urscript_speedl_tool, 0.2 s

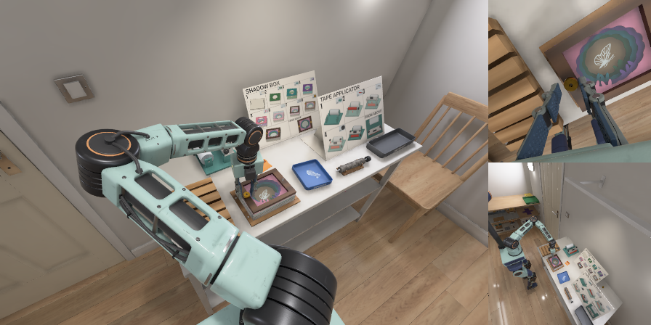R 8 672 501, 0 100 0, 97 0 25, 35. Base. Head -29 46. Camera 767, 0 72 70, 100 0 0

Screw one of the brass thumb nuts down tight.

speedl(in_tool([-0.002, 0.000, 0.001, 0.00, -0.02, -2.09]), a=5)
rq_move(190)
set_base([0.000, 0.000, 0.00])
set_head([0.00, 0.00])
